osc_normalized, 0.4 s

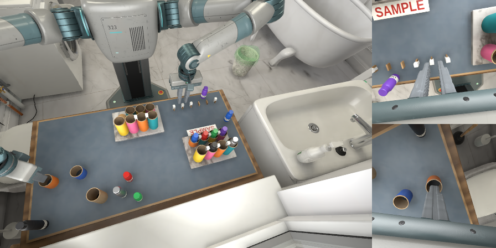R 638 -414 88, 0 0 -100, -55 -84 0, 0. L 441 174 82, -1 0 -100, -5 -100 0, 20. Base. Camera 901 -46 778, -42 24 -88, 32 94 11

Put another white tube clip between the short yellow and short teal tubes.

[0.000, 0.000, 0.000, 0.000, 0.000, 0.000, 1.00, 0.002, 0.010, -0.024, 0.000, 0.000, 0.000, 0.69, 0.000, 0.000, 0.000]
